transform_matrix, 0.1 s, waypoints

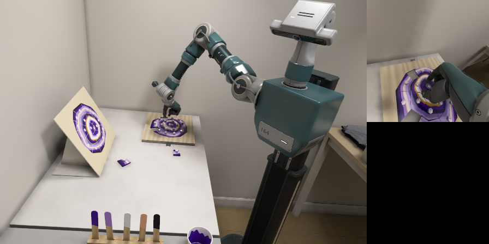R 90 -648 880, 8 -30 -95, -98 -18 -3, 9, tips 15 30 124, 15 64 126, 7 43 74, -10 40 65, -21 39 59. Base. Camera 805 391 1512, -55 -69 -47, -81 58 10
matrix: 0.157 -0.984 0.085 0.090 -0.938 -0.175 -0.300 -0.648 0.310 -0.032 -0.950 0.880; gripper: 0.009; thumb: 0.015 0.030 0.124; index: 0.015 0.064 0.126; middle: 0.007 0.043 0.074; ring: -0.010 0.040 0.065; little: -0.021 0.039 0.059
base: 0.000 0.000 0.000

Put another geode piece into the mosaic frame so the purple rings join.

matrix: -0.353 -0.936 0.013 0.125 -0.905 0.338 -0.258 -0.564 0.237 -0.103 -0.966 0.880; gripper: 0.008; ring: -0.010 0.040 0.066
